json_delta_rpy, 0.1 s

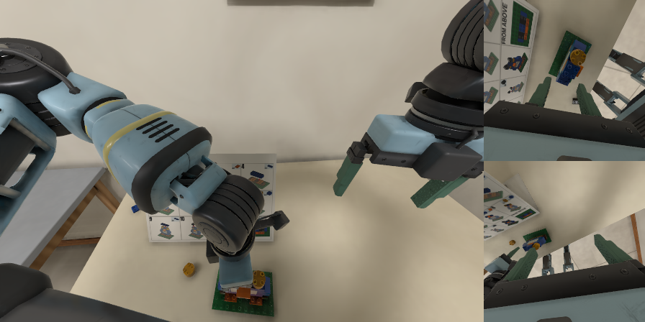R 397 -171 359, 0 0 -100, 0 -100 0, 110. L 305 50 178, 1 -1 -100, -95 -31 0, 50. Base. Camera 193 16 568, 74 15 -65, 19 -98 0

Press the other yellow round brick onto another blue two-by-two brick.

{"left": {"position": {"x": 1.2, "y": 25.2, "z": -8.0}, "rotation": {"roll": -0.1, "pitch": -0.1, "yaw": 7.8}}}
